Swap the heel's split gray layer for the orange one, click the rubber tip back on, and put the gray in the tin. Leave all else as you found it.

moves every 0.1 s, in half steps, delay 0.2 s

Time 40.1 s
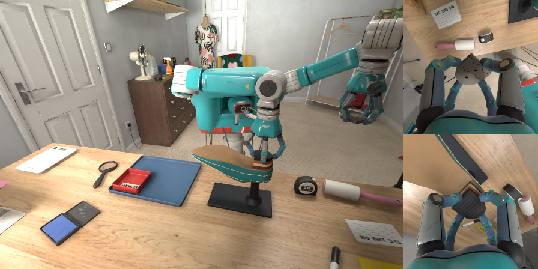C527 R544584376500600501596500471047t500470622i529500622m500531622r472500622e486533419 L610558381500600500404500473049t500531623i531500623m500469623r472500623e654519437

Li469496484m496532484r529496486
R500498500500500500500 L500498500i469496484m496532484r529496486
Li469496484m496532484r529496485
Li469496484m496532484r529496485
Li469496484m496532484r529496485
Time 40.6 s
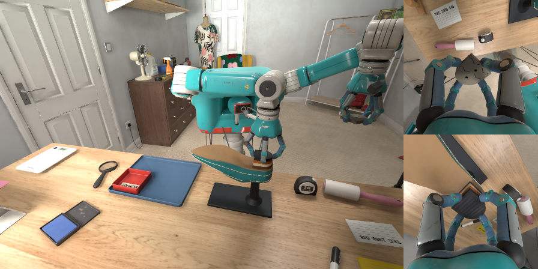C527 R544584376501600502596500471047t500470622i529500622m500531622r472500622e486534419 L610558380500600500404500473049t500531623i531500623m500469623r472500623e654519437

Li469496484m496532484r529496485
Li469496484m496532484r529496485
R500498500 Li469496484m496532484r529496485
R500496500 Li469496484m496532484r529496485
R500494500 Li469496484m496532484r529496485
R500492500 Li469496484m496532484r529496485
Li469496484m496532484r529496485
Li469496484m496532484r529496485
Li469496484m496532484r529496485
Li469496484m496532484r529496485
Rt500519493i473499488m500472488r526499488 Li469496484m496532484r529496485
Rt500508497i488500496m500488496r512500496 Li469496484m496532484r529496485
R500494500t500499500i501500500m500501500r499500500 Li469496484m496532484r529496485
R499496502t500498500i501500500m500502500r498500500 Li469496484m496532484r529496485
Rt500498500i502500500m500503500r497500500 Li469496484m496532484r529496485
Rt500497500i503500500m500503500r497500500 Li469496484m496532484r529496485
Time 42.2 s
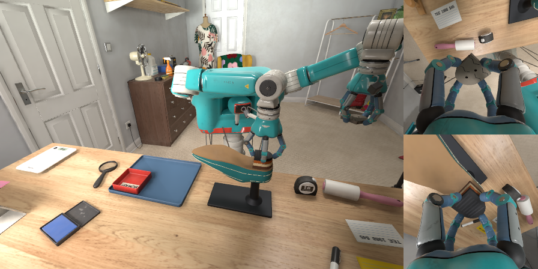C527 R544584376501600502596500471049t500469622i531500623m500532623r472500622e486534419 L610558380500600500404500473049t500531623i531500623m500469623r473500623e654519437

Rt500491500i510500500m500508500r489500500 Li469496484m496532484r529496485
R501490503t500492500 Li469496484m496532484r529496485
R501478503i507500500 Li469496484m496532484r529496485
R501458503497500501500 Li469496484m496532484r529496485
R497440505 Li469496484m496532484r529496485
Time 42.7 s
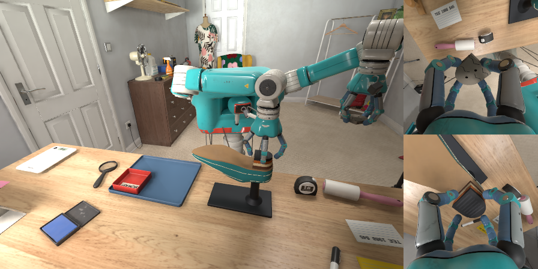C527 R544583376501600502596500471064t500461623i539500623m500539623r463500623e486533419 L610559380500600500404500473049t500531623i531500623m500469623r473500623e654519437

R485432519 Li469496484m496532484r529496485
R474434535499500502500 Li469496484m496532484r529496485
R459442554e435452514 Li469496484m496532484r529496485
R447450568 Li469496484m496532484r529496485
R448458566500500500500 Li469496484m496532484r529496485
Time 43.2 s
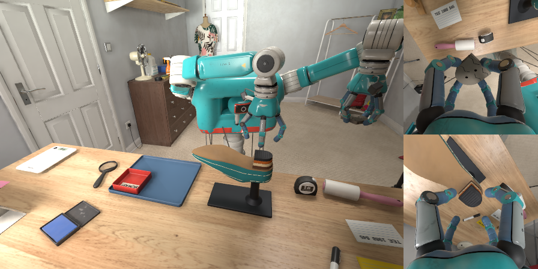C527 R541568380500600500596500471069t500459622i541500623m500541623r459500622e482526421 L610559380499600500404500473049t500531623i531500623m500469623r473500623e654519437

R456466555 Li469496484m496532484r529496485
R469476539 Li469496484m496532484r529496485
R482482527 Li469496484m496532484r529496485
R490490515 Li469496484m496532484r529496485
Li469496484m496532484r529496485
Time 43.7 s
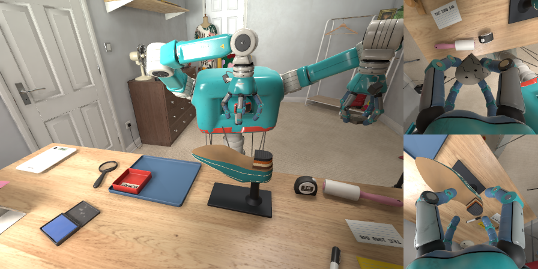C527 R528558395500600499596500471069t500459622i541500623m500541623r459500622e463517425 L610559380499600500404500473049t500531623i531500623m500469623r473500623e654519437

Li469496484m496532484r529496485
Li469496484m496532484r529496485
Li469496484m496532484r529496485
Li469496484m496532484r529496485 B500500497
Li469496484m496532484r529496485 B501500491
Li469496484m496532484r529496485 B502500482
